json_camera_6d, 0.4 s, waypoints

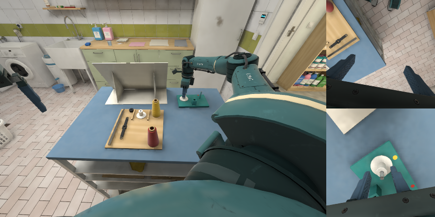R 143 -100 778, 1 74 67, 33 -63 70, 44. L -348 23 261, 0 74 67, -72 46 -52, 110. Base. Head -44 42. Camera 509, 0 -74 -67
{"right": {"position": [0.143, -0.100, 0.778], "rotation": [-0.945, -0.215, 0.247, 0.328, -0.635, 0.700], "gripper": 0.044}, "left": {"position": [-0.348, 0.023, 0.261], "rotation": [0.694, 0.481, -0.536, -0.720, 0.463, -0.517], "gripper": 0.110}, "base": [0.000, 0.000, 0.000], "head": [-0.766, 0.731]}

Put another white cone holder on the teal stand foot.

{"right": {"position": [0.117, -0.099, 0.693], "rotation": [-0.997, -0.050, 0.065, 0.082, -0.665, 0.743], "gripper": 0.044}, "left": {"position": [-0.348, 0.023, 0.260], "rotation": [0.694, 0.481, -0.536, -0.720, 0.463, -0.517], "gripper": 0.110}, "base": [0.000, 0.000, 0.000], "head": [-0.755, 0.731]}
